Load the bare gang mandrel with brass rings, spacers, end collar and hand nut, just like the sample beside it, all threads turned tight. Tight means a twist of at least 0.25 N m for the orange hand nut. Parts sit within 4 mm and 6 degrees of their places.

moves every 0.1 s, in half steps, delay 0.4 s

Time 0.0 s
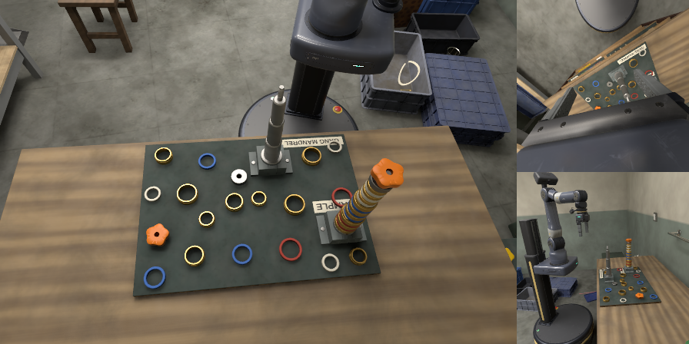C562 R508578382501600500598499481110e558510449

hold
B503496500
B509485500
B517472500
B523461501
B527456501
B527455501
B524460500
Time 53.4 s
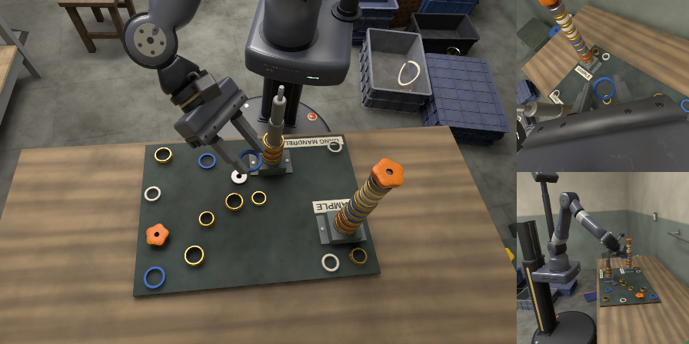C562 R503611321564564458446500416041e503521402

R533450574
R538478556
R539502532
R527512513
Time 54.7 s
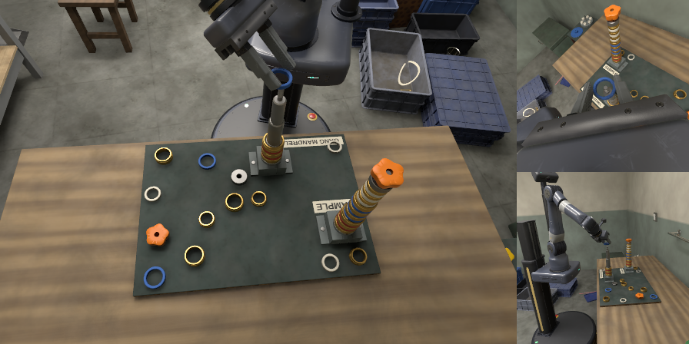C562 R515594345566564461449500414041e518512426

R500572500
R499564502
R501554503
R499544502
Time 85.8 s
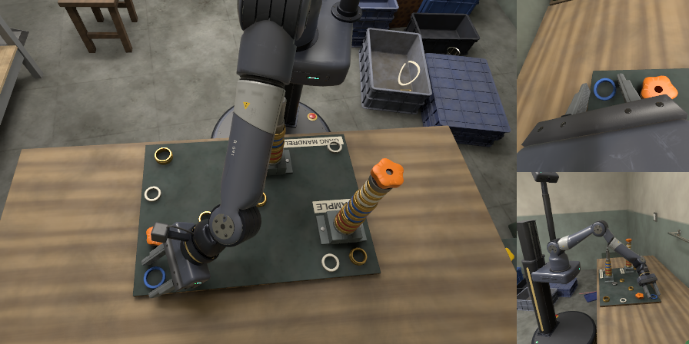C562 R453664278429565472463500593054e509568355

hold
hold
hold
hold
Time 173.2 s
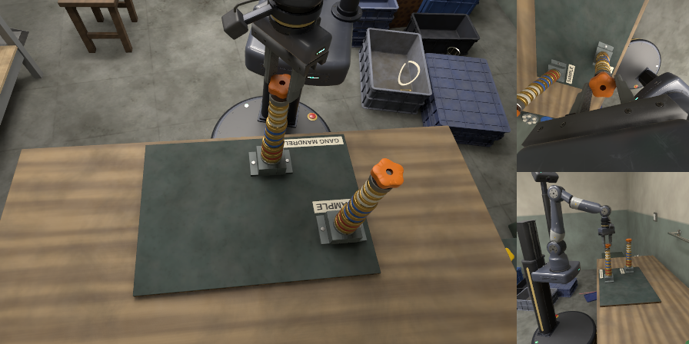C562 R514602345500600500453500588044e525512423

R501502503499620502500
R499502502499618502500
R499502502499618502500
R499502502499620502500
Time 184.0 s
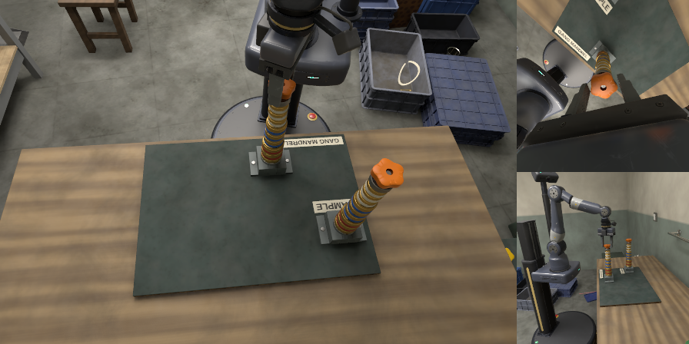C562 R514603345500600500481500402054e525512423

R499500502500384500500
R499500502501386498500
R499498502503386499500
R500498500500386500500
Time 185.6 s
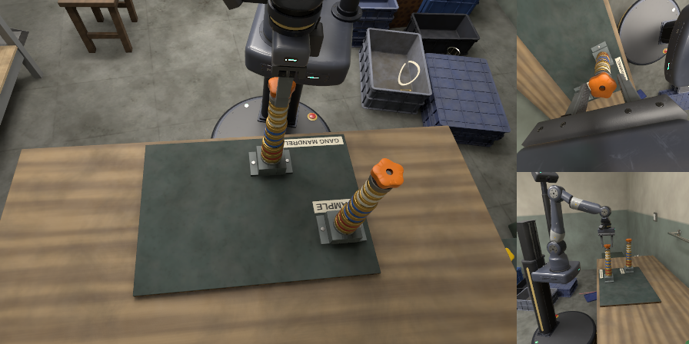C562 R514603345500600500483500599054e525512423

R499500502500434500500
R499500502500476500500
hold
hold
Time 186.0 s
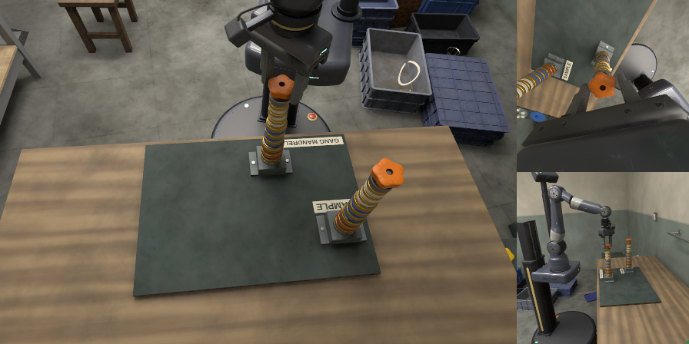C562 R514603345500600500414500552049e525512423

hold
R499500502500546500500
R499500502500594500500
R497500501500608500500
R497500501500608500500
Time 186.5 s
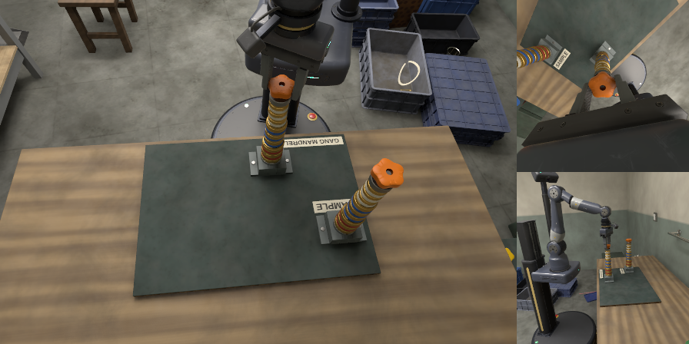C562 R514603345500600500409500542044e525512423

R499500502499608502500
R499500502499610502500
R497500501499610502500
R497500501499610502500
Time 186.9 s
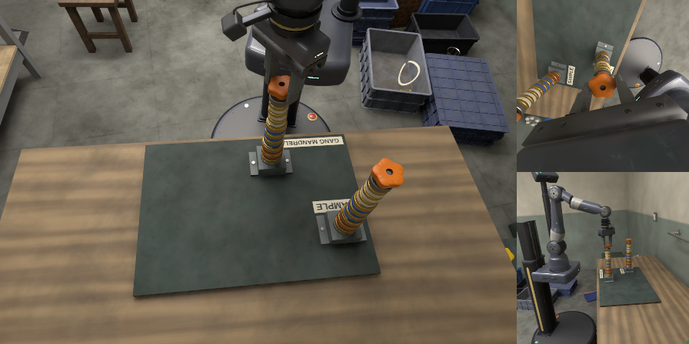C562 R514603345500600500445500584044e525512422

R497500501499610502500
R499500502499610502500
R499500502499610502500
R499500502499608502500
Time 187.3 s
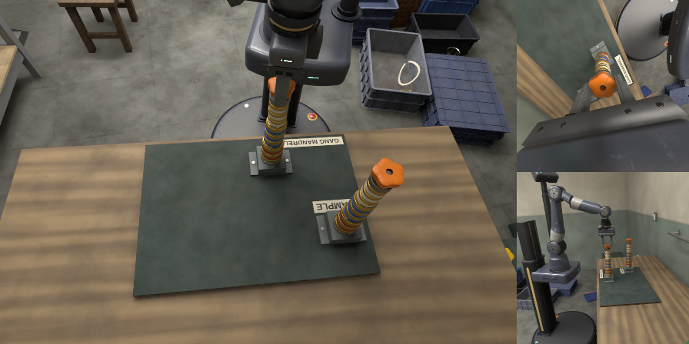C562 R514603345501600500534499594044e524512422

R497500501499608502500
R497500501501608503500
R499500502501610503500
R498500503501610503500
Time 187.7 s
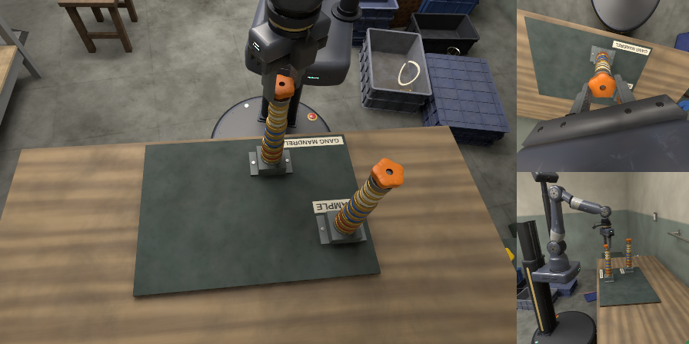C562 R514603345501600500588499547044e524512422

R498500503501610503500
R498500503501608503500
R499500502501608503500
R499500502502610501500
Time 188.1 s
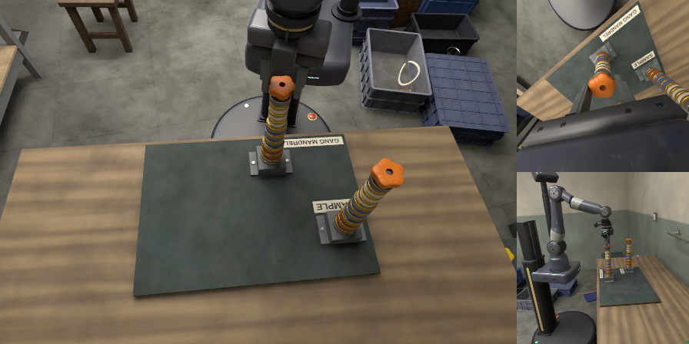C562 R514603345501600500594499467044e524512422

R499500502502608501500
R498500503502610501500
R498500503502610501500
R499500502500610500500
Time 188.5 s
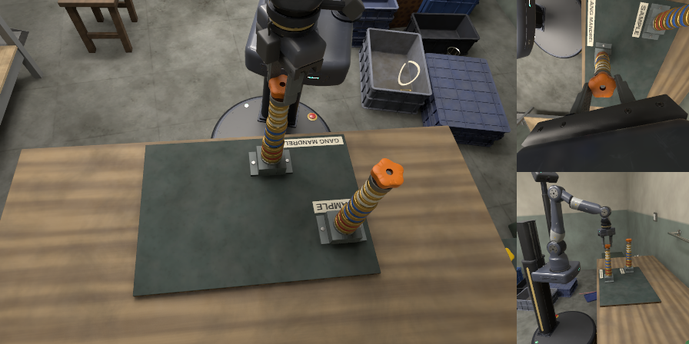C562 R514603345501600499529499404044e525512423

R499500502502610501500
R499500502502608501500
R499500502500586500500
R499500502500566500500
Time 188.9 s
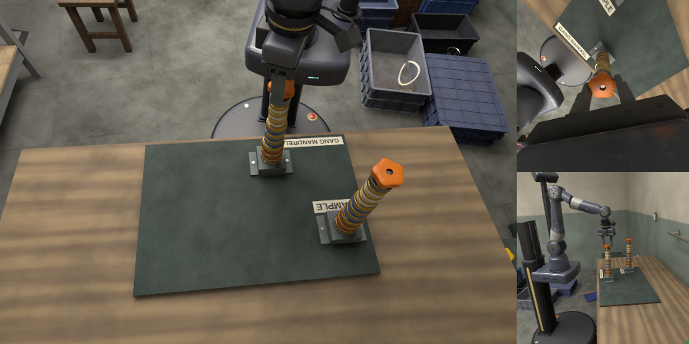C562 R514603345501600499449500414044e525512423

R499500502500544500500
R500500500500526500510
R500500500500512500500
R499500502500504500500
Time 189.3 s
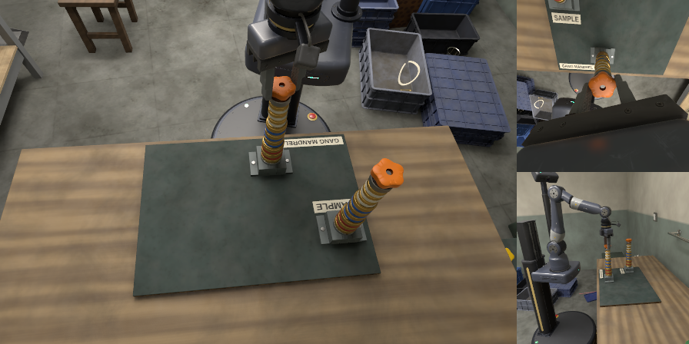C562 R514603345500600500407500463044e525512423

R499498502
hold
hold
hold
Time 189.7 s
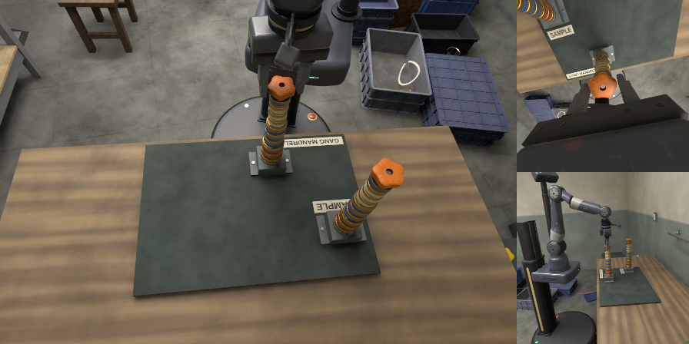C562 R514603345500600500401500486054e525512423

R499500502500452500500
R499500502502402501500
R499500502502386501500
R500500500500386500500
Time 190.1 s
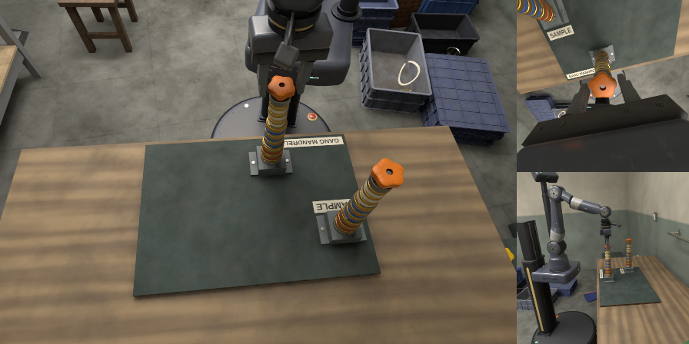C562 R514603345500600500401500486054e525512423

R500500500500384500500
R499498502501384498500
R499498502503384499500
R497500501500384500500
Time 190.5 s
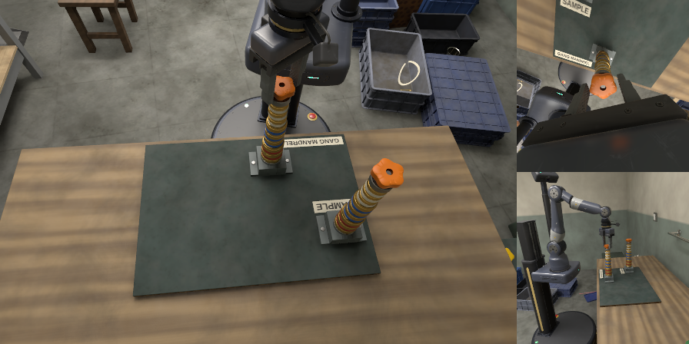C562 R514603345500600500440500420054e525512423

R500500500500384500500
R499498502500386500500
R499498502502384501500
R499500502502384501500
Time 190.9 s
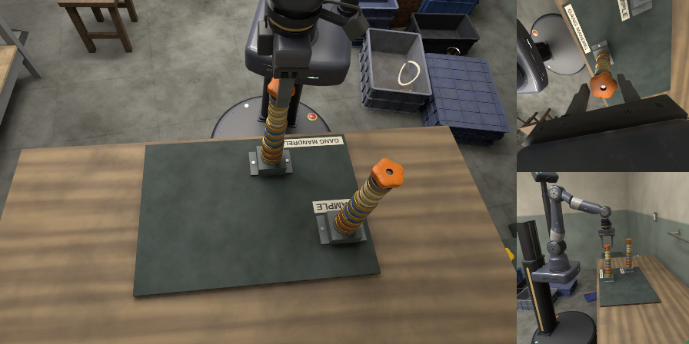C562 R514603345500600500525500403054e525512423

R500500500501384498500
R499500502501384498500
R499500502500384500500
R499500502502386501500
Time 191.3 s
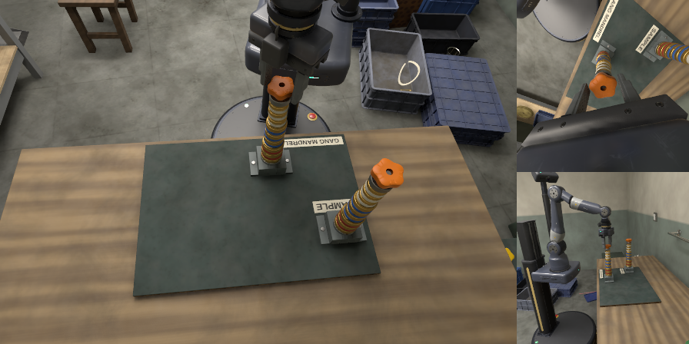C562 R514603345500600500585500447054e525512423

R500498500502386501500
R500498500500386500500
R499500502500384500500
R499500502500384500500
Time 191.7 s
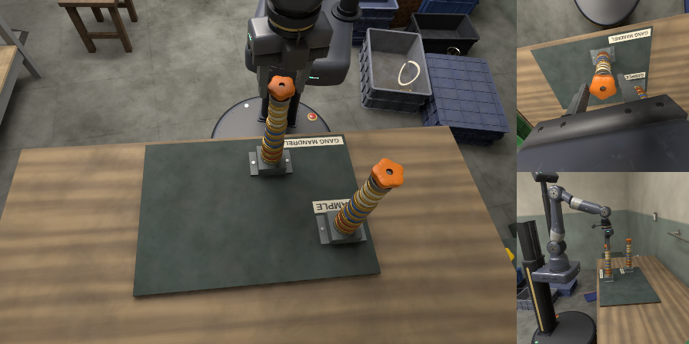C562 R514603345500600500591500542054e525512422

R499500502500384500500
R499500502502386501500
R499498502502384501500
R500498500500384500500
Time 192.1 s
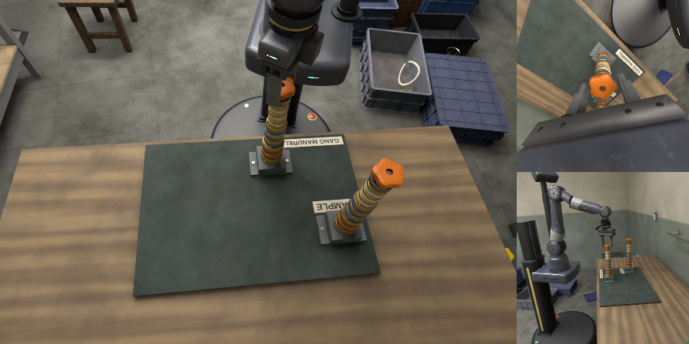C562 R514603345500600500536500593054e525512423

R500500500501386498500
R499500502500394500481
R497500501500434500500
hold
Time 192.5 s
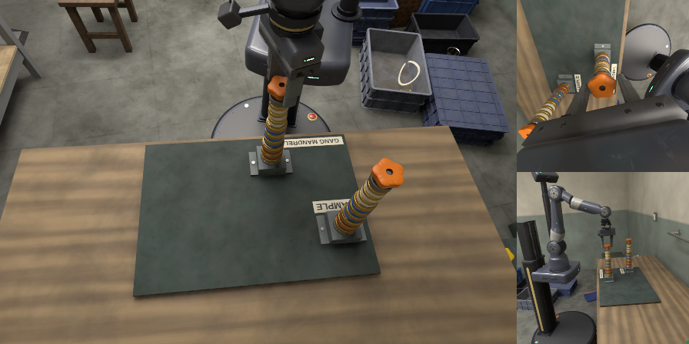C562 R514603345500600500442500582054e525512423

hold
R499500502500500500500
hold
hold
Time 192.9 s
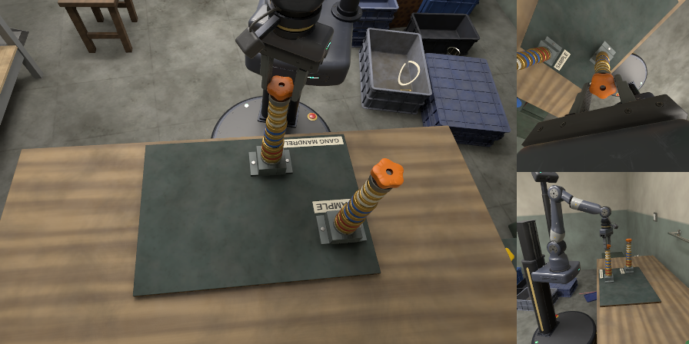C562 R514603345500600500410500543044e525512422

R499500502500546500500
R499500502500592500500
R499500502500608500500
R499500502500610500500
R499500502499610502500
R499500502499610502500
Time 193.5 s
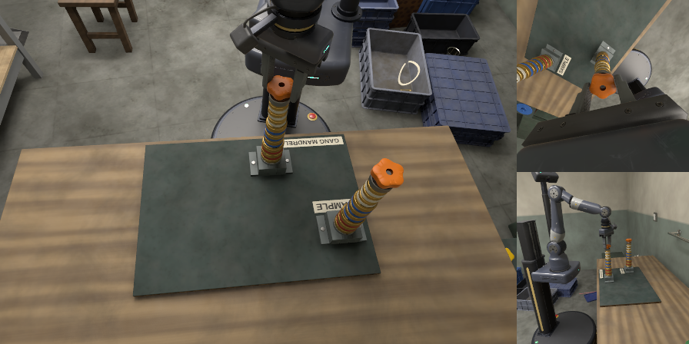C562 R514603345500600500429500571044e525512423

R497500501499610502500
R497500501499608502500
R497500501499610502500
R499500502499608502500
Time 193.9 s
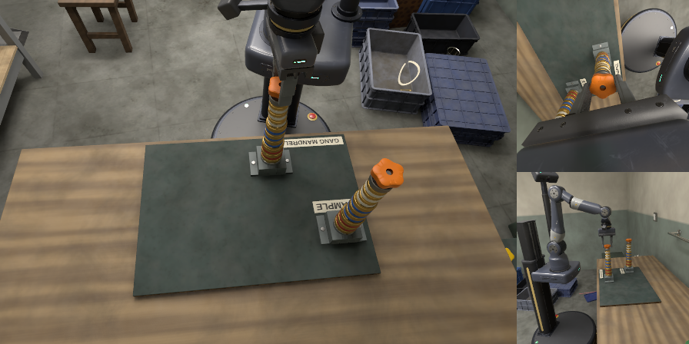C562 R514603345500600500505500600044e525512422

R499500502499610502500
R499500502499610502500
R497500501499610502500
R497500501499608502500
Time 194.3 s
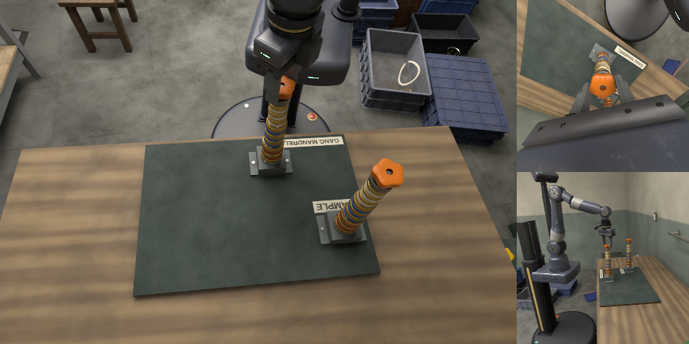C562 R514603345501600501576499565044e524512422

R499500502501608503500
R499500502501608503500
R498500503501610503500
R498500503501610503500
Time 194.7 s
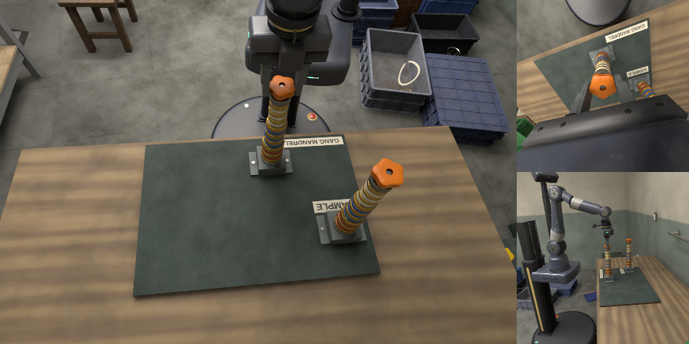C562 R514603345501600500600499497044e524512422

R498500503501610503500
R499500502501610503500
R499500502502610501500
R499500502502610501500
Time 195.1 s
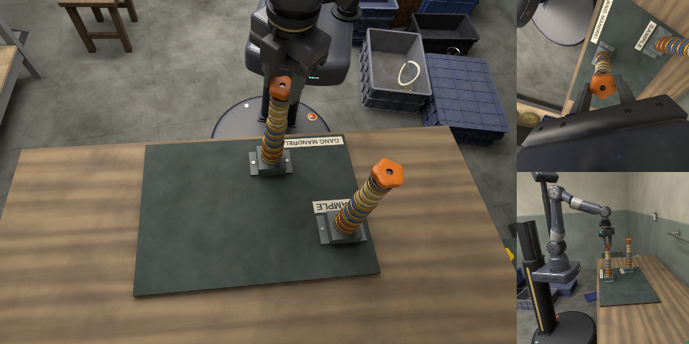C562 R514603345501600499558499418044e524512423

R498500503502608501500
R499500502502608501500
R499500502500610500500
R499500502500606500500
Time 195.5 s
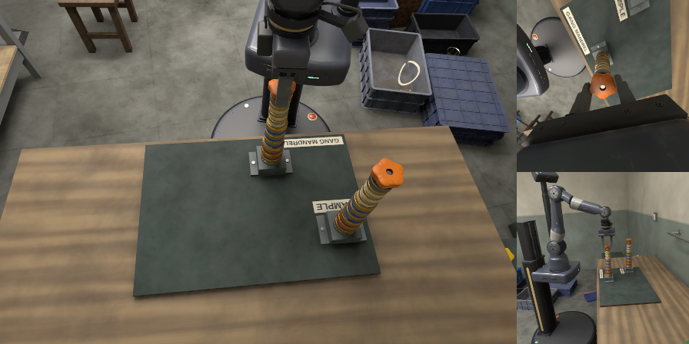C562 R514603345500600499477500403044e525512423

R499500502500588500500
R499500502500566500500
R499500502500544500500
R499500502500526500510
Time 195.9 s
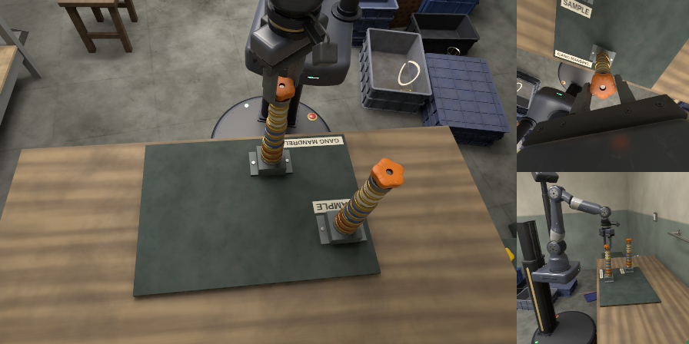C562 R514603345500600499419500442044e525512423

R500500500500514500500
hold
hold
R499498502
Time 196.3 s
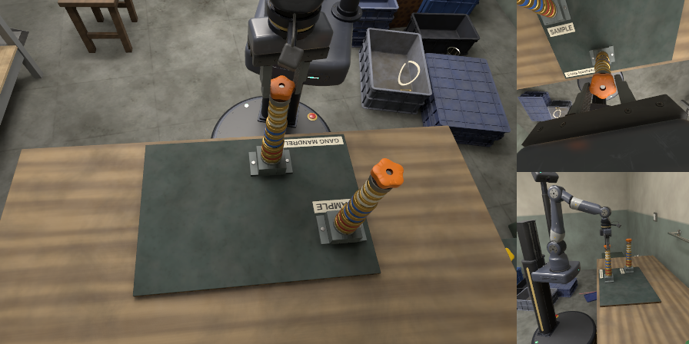C562 R514603345500600500401500484047e525512423

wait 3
R499500502502450501500
R499500502502400501500
R500500500500386500500
R499500502501384498500
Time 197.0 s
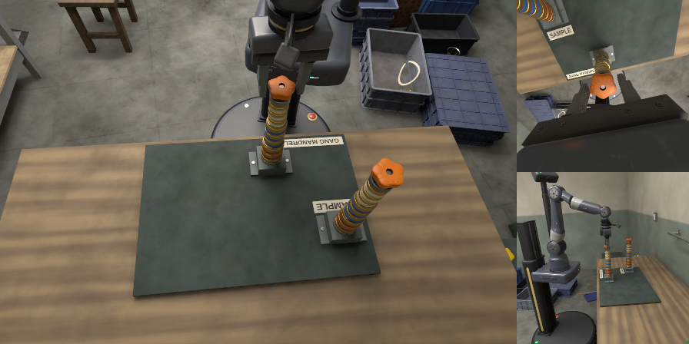C562 R514603345500600500401500486054e525512423

R499498502501382498500
R498498499500384500500
R500500500500384500500
R499500502502382501500
